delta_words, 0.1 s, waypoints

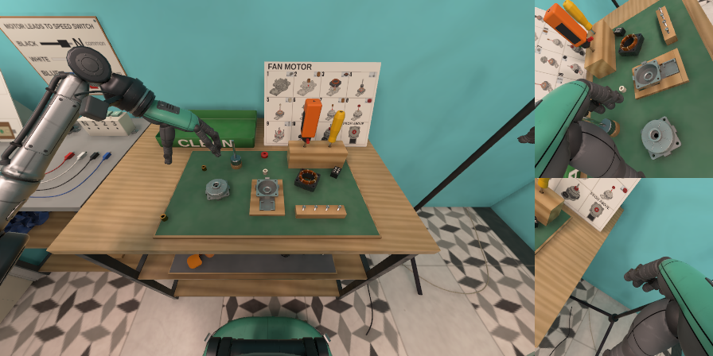R 475 186 213, 0 100 0, 0 0 100, 96, tips 15 -12 123, 21 106 124, 4 106 125, -13 107 122, -28 104 102. L -184 289 341, 0 100 -2, -96 -1 -29, 96, tips 15 12 123, 21 -106 124, 4 -106 125, -13 -107 122, -28 -104 102. Base. Head 0 39. Camera 455, 0 74 68, 100 0 0

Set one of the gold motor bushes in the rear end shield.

R down 1 L left 11 down 3 near 1 tipaway 1 cw 2 B501500500 E499500
